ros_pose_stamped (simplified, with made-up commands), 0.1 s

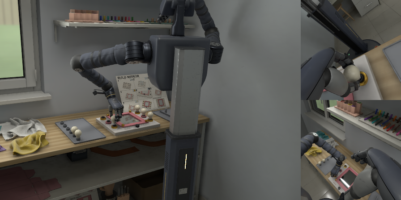R 288 -28 1459, -33 38 -87, 76 65 0, 96, tips 15 -12 123, 21 106 124, 4 106 125, -13 107 122, -28 104 102. L 333 268 841, 0 -1 -100, 91 42 0, 26, tips 16 -25 124, 23 -67 125, 6 -65 125, -10 -41 62, -21 -40 56. Base. Camera -1414 618 1503, 91 -30 -28, -30 -95 5
right_pose: {position: {x: 0.2883, y: -0.0283, z: 1.4587}, orientation: {x: -0.403, y: -0.878, z: -0.107, w: 0.234}}
right_gripper: {position: 0.0960}
right_thumb: {thumb_x: 0.0150, thumb_y: -0.0121, thumb_z: 0.1231}
right_index: {index_x: 0.0211, index_y: 0.1057, index_z: 0.1242}
right_middle: {middle_x: 0.0040, middle_y: 0.1063, middle_z: 0.1253}
right_ring: {ring_x: -0.0125, ring_y: 0.1067, ring_z: 0.1216}
right_little: {little_x: -0.0282, little_y: 0.1044, little_z: 0.1022}
left_pose: {position: {x: 0.3334, y: 0.2684, z: 0.8410}, orientation: {x: 0.537, y: 0.843, z: -0.003, w: 0.004}}
left_gripper: {position: 0.0262}
left_thumb: {thumb_x: 0.0158, thumb_y: -0.0252, thumb_z: 0.1242}
left_index: {index_x: 0.0235, index_y: -0.0675, index_z: 0.1254}
left_middle: {middle_x: 0.0064, middle_y: -0.0654, middle_z: 0.1249}
left_ring: {ring_x: -0.0098, ring_y: -0.0409, ring_z: 0.0620}
left_little: {little_x: -0.0214, little_y: -0.0397, little_z: 0.0562}
base: {forward: 0.0000, left: 0.0000, turn_left: 0.000}

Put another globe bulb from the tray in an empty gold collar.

right_pose: {position: {x: 0.2880, y: -0.0285, z: 1.4587}, orientation: {x: -0.403, y: -0.878, z: -0.107, w: 0.234}}
right_thumb: {thumb_x: 0.0149, thumb_y: -0.0120, thumb_z: 0.1231}
left_pose: {position: {x: 0.3334, y: 0.2686, z: 0.8419}, orientation: {x: 0.728, y: 0.685, z: -0.001, w: 0.000}}
left_gripper: {position: 0.0243}
left_thumb: {thumb_x: 0.0150, thumb_y: -0.0264, thumb_z: 0.1242}
left_index: {index_x: 0.0235, index_y: -0.0657, index_z: 0.1245}
left_middle: {middle_x: 0.0064, middle_y: -0.0652, middle_z: 0.1245}
left_ring: {ring_x: -0.0098, ring_y: -0.0408, ring_z: 0.0640}
left_little: {little_x: -0.0213, little_y: -0.0397, little_z: 0.0562}
base: {forward: -0.0001, left: 0.0000, turn_left: -0.001}
